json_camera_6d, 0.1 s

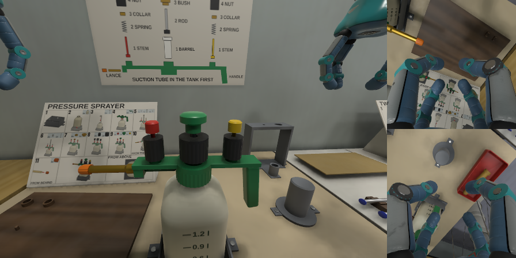R 284 -82 239, 0 96 29, -17 29 -94, 51, tips 0 -33 123, 32 0 123, 0 32 123, -32 0 123. L -243 -55 146, 0 96 29, -29 27 -92, 31, tips 0 22 123, 22 0 123, 0 -22 123, -22 0 123. Base. Head -2 17. Camera 322, 0 -96 -30
{"right": {"position": [0.284, -0.082, 0.239], "rotation": [0.986, 0.051, -0.161, -0.169, 0.287, -0.943], "gripper": 0.051, "thumb": [0.000, -0.033, 0.123], "index": [0.032, 0.000, 0.123], "middle": [0.000, 0.032, 0.123], "ring": [-0.032, 0.000, 0.123]}, "left": {"position": [-0.243, -0.055, 0.146], "rotation": [0.956, 0.087, -0.280, -0.293, 0.275, -0.916], "gripper": 0.031, "thumb": [0.000, 0.022, 0.123], "index": [0.022, 0.000, 0.123], "middle": [0.000, -0.022, 0.123], "ring": [-0.022, 0.000, 0.123]}, "base": [0.000, 0.000, 0.000], "head": [-0.039, 0.300]}

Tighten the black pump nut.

{"done": true}
